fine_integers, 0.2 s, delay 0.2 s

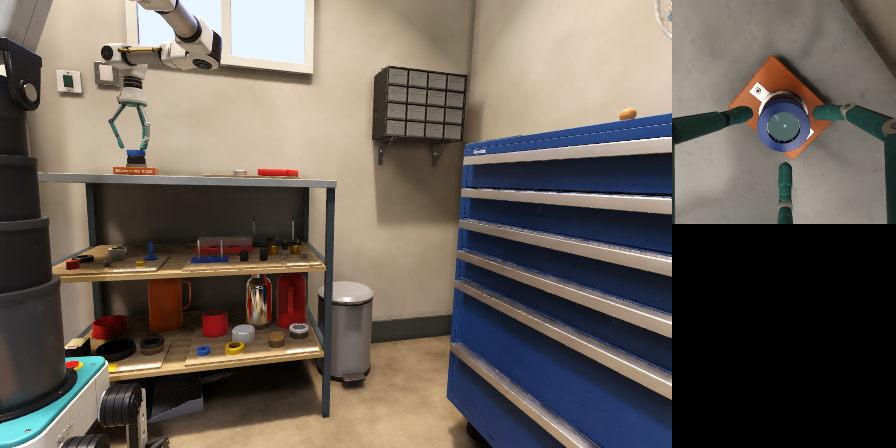R 632 -19 954, 2 0 -100, 38 -92 0, 72, tips 0 -43 199, 37 19 199, -36 23 200. Base. Camera -746 -520 849, 98 -18 -13, -18 -98 3
63176,-1863,95433,-30803,-6155,-280,7187,0,-4305,19886,3667,1924,19938,-3602,2264,19964,0,0,0

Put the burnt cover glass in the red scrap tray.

60559,-7565,97858,-30423,-6438,-4738,9014,0,-5159,19977,4492,2586,19939,-4384,2601,19965,5,3,2
